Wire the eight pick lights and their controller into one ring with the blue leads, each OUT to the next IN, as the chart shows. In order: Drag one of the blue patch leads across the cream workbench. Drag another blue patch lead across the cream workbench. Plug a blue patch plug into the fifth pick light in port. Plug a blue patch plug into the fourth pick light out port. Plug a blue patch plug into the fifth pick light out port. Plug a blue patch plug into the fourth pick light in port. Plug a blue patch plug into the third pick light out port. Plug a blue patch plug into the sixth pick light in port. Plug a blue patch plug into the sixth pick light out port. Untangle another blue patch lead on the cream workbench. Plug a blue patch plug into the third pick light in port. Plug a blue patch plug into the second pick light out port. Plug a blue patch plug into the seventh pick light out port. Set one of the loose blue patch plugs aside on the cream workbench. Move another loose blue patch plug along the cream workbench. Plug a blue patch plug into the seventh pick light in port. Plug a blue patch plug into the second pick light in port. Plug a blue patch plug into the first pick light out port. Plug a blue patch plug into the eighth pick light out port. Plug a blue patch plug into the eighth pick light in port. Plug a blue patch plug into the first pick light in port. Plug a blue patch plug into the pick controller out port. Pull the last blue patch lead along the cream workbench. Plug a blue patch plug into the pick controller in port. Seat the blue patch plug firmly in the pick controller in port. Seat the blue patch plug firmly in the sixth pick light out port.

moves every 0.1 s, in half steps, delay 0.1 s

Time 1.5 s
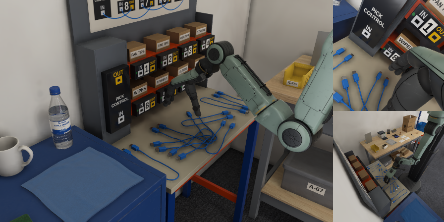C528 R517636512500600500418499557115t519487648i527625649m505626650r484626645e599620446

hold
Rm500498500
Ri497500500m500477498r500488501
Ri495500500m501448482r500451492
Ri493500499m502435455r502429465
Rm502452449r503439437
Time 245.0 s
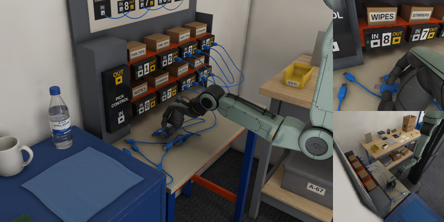C528 R503659511450586492485500599003t524538629i525567632m508553576r486551567e611621440

R520464534500532500500
R522464535501532498500
R520464534501532498500
R515470531501528498500
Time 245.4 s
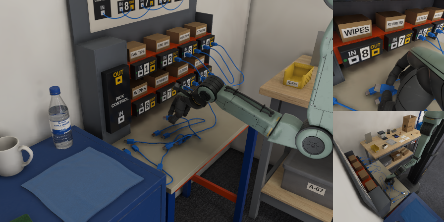C528 R508650519450586505509500600003t524538629i525567632m508553576r486551567e608621442

R512478524501520498500
R507488512501510498500
Rt501517491i503483489m500501499r500501500
R500500500500500500500t500513494i502486492m500501498r500501499
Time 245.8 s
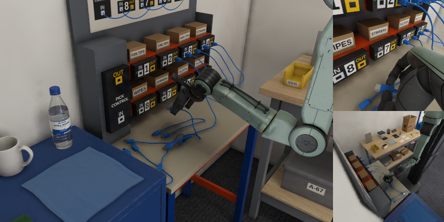C528 R510646524451587511522500598003t524538629i525567632m508553576r486551567e606621443

Rt500510496i502489494
hold
hold
R503502511500508500500
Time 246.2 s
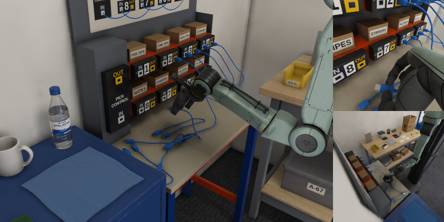C528 R510646524451586511522500598004t523538629i526567632m508554575r486552566e606621443

R508502525500518500500
R512502540500524500500
R516502550500530500500
R517504552501532498500
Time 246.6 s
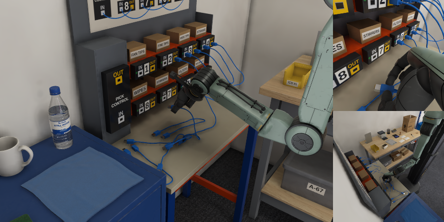C528 R512647531453586518536500593004t523538629i526567632m508554575r486552566e601621447

R517504552501532498500t501512494i501487492m500500501r500500501
R519504555501534498500t501514493i501485491
R520504559501532498500t501516492i502484490
R525506571500524500500t502518491i503482488
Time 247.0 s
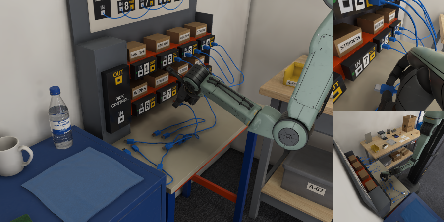C528 R517648543459587529558500582003t524538629i529567632m508554575r486552567e593620453

R529510580500516500500t502520489i499481487
R524514581t502521489
R511520575502504499500
R493520556
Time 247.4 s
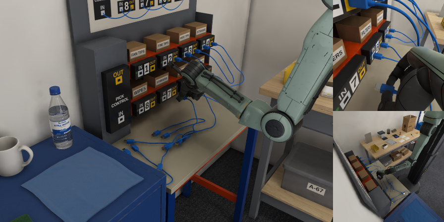C528 R522651561462587532566501575004t523538629i524567632m508554575r486552567e588618460

R479518534i505479487
R482510514
hold
Rt501521490i504480487
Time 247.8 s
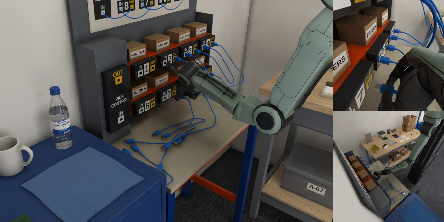C528 R519654567463587534567499575004t523538629i524567632m508554575r486552567e584617464

Rt501516492i504484490m500500499r500500499
R500500500t500512495i502488493
hold
hold
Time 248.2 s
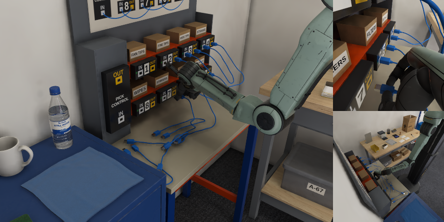C528 R519654567463586534567499575004t523538629i524567632m508554575r486552566e585617464

Rm500500501r500500501
hold
hold
hold
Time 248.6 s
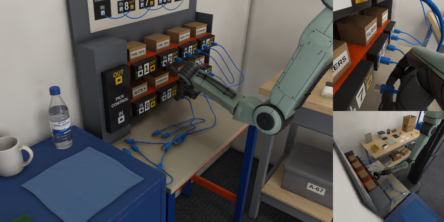C528 R519654567463586534567499575004t522538629i524567632m508554575r486552567e585617464

hold
hold
hold
hold
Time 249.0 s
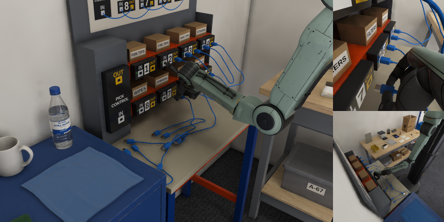C528 R519654567463586534567499575004t522538629i524567632m508554576r486552567e585617464

hold
hold
hold
hold
R499498504500502500500
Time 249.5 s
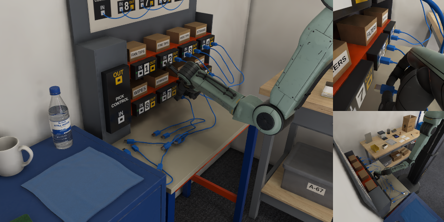C528 R519654567463586534567499575004t522538629i524567632m508554576r486552567e585617464

R496496507501506498500
R494494509499508496500
R494494509500508494500
R494496509
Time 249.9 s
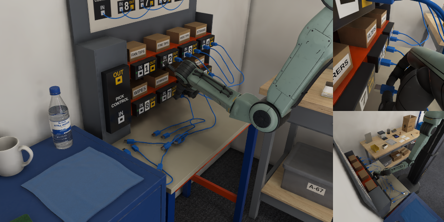C528 R518653569467587536570498571004t522538629i524567632m508554576r486552567e581616466

R492498508501502498500
R492498508
R492498508
R495500505
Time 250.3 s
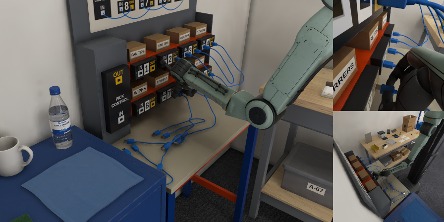C528 R517653571468588536571497570004t522538629i524567632m508554576r486552567e579614468

Ri503487493
Rt502515493i503485491
Rt502517492i503483490
Rt503518491i502482488
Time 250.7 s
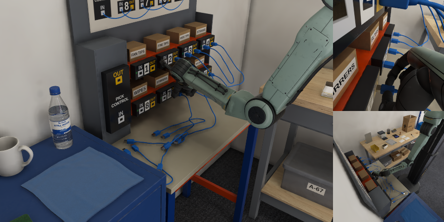C528 R517653571468588536571497570003t522538629i528567632m508554576r486552567e579614468

Rt503520490i501480487
Rt503522489i502479486
hold
hold
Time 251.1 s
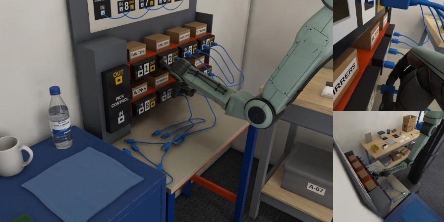C528 R517653571468588536571497570003t522538629i525567632m508554576r486552567e579614468

R493500504501500502500t504522489
R490500506501500504500
R488500507500500506500
R485500509500500506500
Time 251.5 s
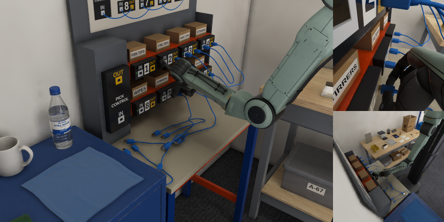C528 R516653572466586537571498570003t521538629i525567632m508554576r486552567e579614469

R483500510502500507500
R482500512502500507500
R480500513502498507500
R478500513500498506500
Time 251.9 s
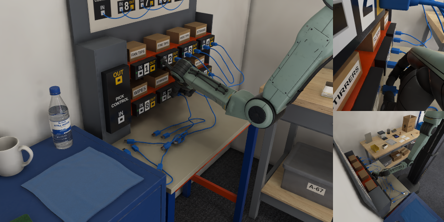C528 R514653573462584538571501570003t519539629i525567633m508554576r486552567e579614469

R483498510501500504500
hold
hold
hold
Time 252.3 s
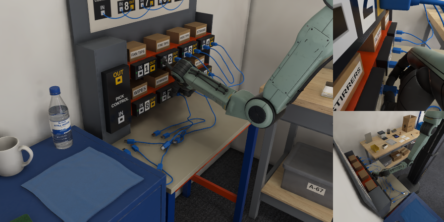C528 R514653573461584538571502570003t518539628i525567633m508554576r486552567e579614469

hold
hold
hold
hold
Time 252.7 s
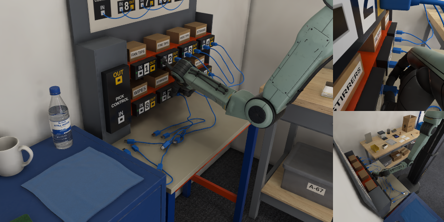C528 R514653573461584538571502570003t518539628i525567633m508554576r486552567e579614469

hold
R491500504t505516493i503483490
R496500501t502506498i501494497
R496500501t500499500i501500500
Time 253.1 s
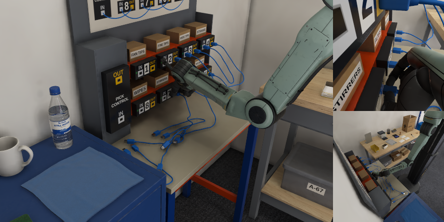C528 R514652573460583538571502570003t518539628i524568633m508554576r486552567e579614468

R498496499i500501500
R503476495t500498500
R510458486i500500499
R502458459t501497500i500503499m500500501r500499501
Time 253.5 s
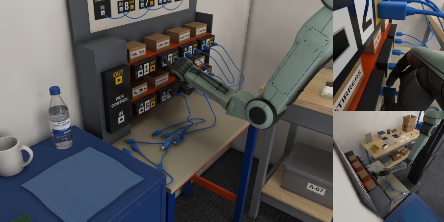C528 R514648572460583538571502570005t518537628i525569633m508554576r486552567e580615467

R491468433500498500500t502494500i499509498m500499506r500498505
R485484422501492498500t503494501i499509499m500499507r500499506
R486498426499484498500t503497501i499506499m500500507r500499506
R499508448499474496500t502500500m499500507r500499506
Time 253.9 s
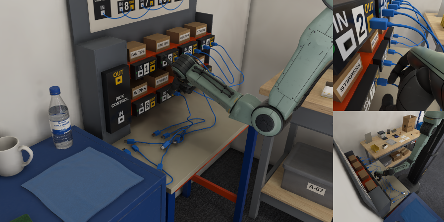C528 R512643556459584536567501574015t521531629i524578631m508553582r486551573e584618460

R512510472499468496500t501502499m499499506r500498505
R519510484499464496500t501503499m500499505r500498505
R519508484501464496500
R517508482501464496500
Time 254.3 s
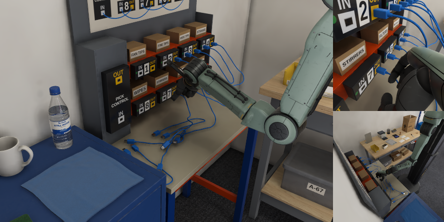C528 R515645550454585524545499589012t522534628i524578631m508552589r487548579e594620454

R517508484502464494500m500500501
R517508484502464494500
R517508484499464496500
R517508484499464496500
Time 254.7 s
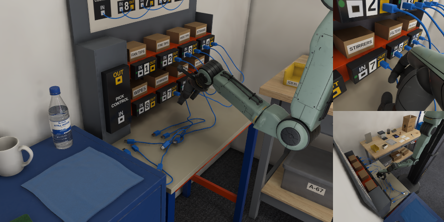C528 R518647546453587512519497598012t522534628i524578631m508552590r487548580e601621449

R517508484501464496500
R517508484502466494500
R515506483502466494500
R515508483501464496500
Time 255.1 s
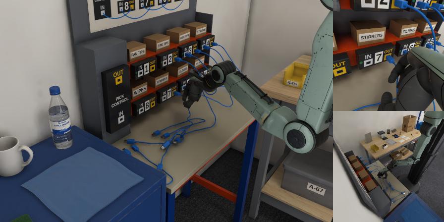C528 R522649542455589500492496600012t522534628i524578631m508552590r487548580e604621446

R517510484499464496500
R517508484500464494500
R515506483502464494500
R515506483502464494500
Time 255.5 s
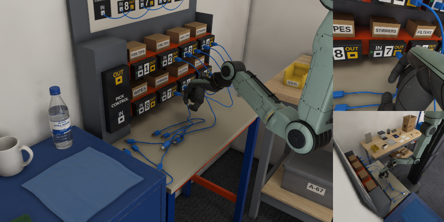C528 R526651537461591489464496593012t522534628i524578631m508552590r487548580e605621445

R514506485501464496500
R514508485499464496500
R515508483500464494500
R515508483500464494500
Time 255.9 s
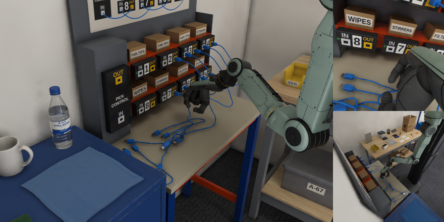C528 R529653533469593480440497580012t522534628i524578631m508552590r487548580e604621448

R515506483500466494500
R512506487499472496500
R508504492501480498500
R505502495501490498500
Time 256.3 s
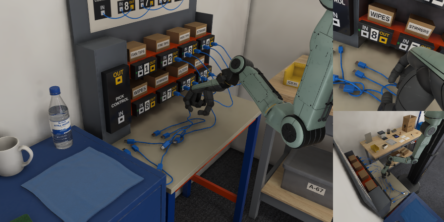C528 R532654530477594474424499565012t522534628i524578631m508552590r487548580e603621451

hold
hold
hold
R475512500498498501500
R452524500498494501500
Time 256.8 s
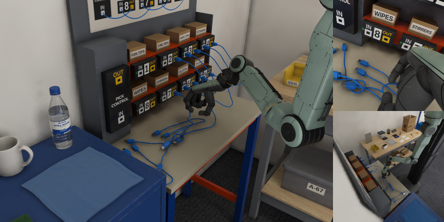C528 R532654530478594474423500564012t522534628i524578631m508552590r487548580e602621452

R440532499498494501500
R436532498498494501500
R443530497498494501500
R453524498499496504500
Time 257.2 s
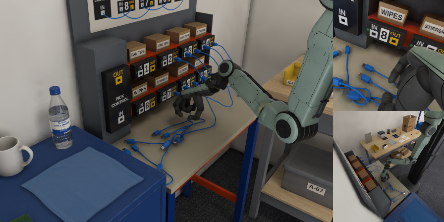C528 R519661529479593470420501560012t522534628i524578631m508552590r487548580e598620458

R473514499
hold
R500500500
R500500500500500500500
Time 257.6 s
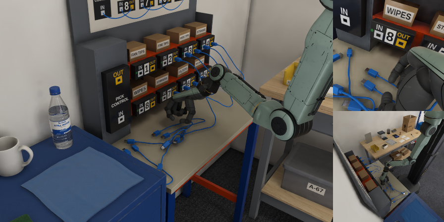C528 R514664529478593470419500559012t522534628i524578631m508552590r487548580e597620459

R500500500
R499500498t500499500i500501499
R494502482506504500500
R489502464513508497500t500499501
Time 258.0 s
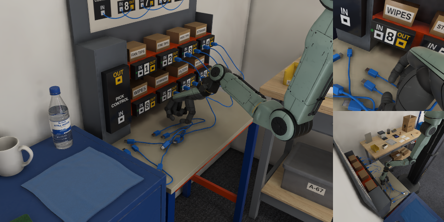C528 R514664529478593470420500559012t522534628i524579631m508552590r487548580e598620457

R485502448520512495500
R480502441522514495500
R479504439522514495500
R478506441522514495500
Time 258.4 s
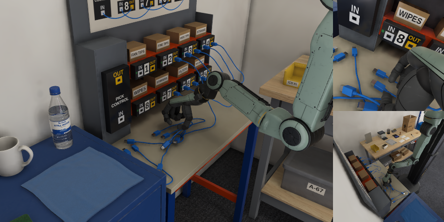C528 R510664518479597486425494566013t522533629i524579630m508552590r487548580e605621445

R480508443521512497500
R481512447519510499500
R485520463511508499500
R489526480504504499500
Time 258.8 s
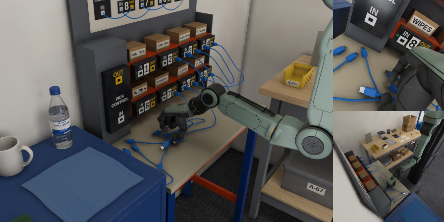C528 R505666507481598503431485571013t522533629i524579630m508552590r487548580e611621440

R492530490
R495528495
R495526495
R495522495
